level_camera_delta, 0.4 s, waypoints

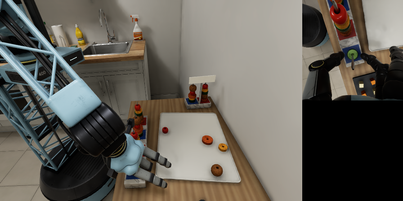R -94 476 316, 10 94 31, 95 1 -32, 48, tips 0 -37 176, 30 110 168, 0 34 178, -30 110 168. Camera 546, -4 56 83, 100 7 0

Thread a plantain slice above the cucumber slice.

R508408502498490501505t500498500i500513490m500502500r500514489
